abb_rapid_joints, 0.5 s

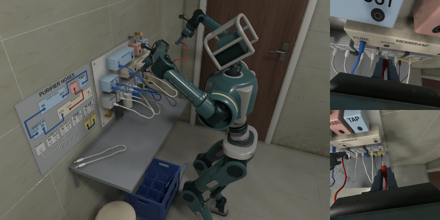R joints 142 67 -97 109 102 -94 36, 426 -310 1250, 57 6 -82, 12 -99 1, 13. L joints 124 2 -105 78 89 -71 73, 557 -67 1142, 62 -6 -78, -9 -100 0, 13. Torso joints 371. Base. Camera -77 1151 1763, 31 -77 -56, -93 -38 1
T_ROB_R: MoveAbsJ [142.3,67.4,-96.6,109.1,102.0,-94.2,36.3], vmax, fine, tool0;
T_ROB_R: g_MoveTo 13.0;
T_ROB_L: MoveAbsJ [123.9,2.1,-104.9,78.2,89.4,-71.1,72.7], vmax, fine, tool0;
T_ROB_L: g_MoveTo 13.0;
Set_torso [371.1];
Set_base [0.0,0.0,0.0];

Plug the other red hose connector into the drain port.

T_ROB_R: MoveAbsJ [142.3,67.4,-96.5,109.1,102.1,-94.2,36.2], vmax, fine, tool0;
T_ROB_R: g_MoveTo 0.0;
T_ROB_L: MoveAbsJ [122.9,-1.3,-105.8,71.6,89.1,-72.9,73.7], vmax, fine, tool0;
T_ROB_L: g_MoveTo 0.3;
Set_base [-0.1,0.2,0.0];
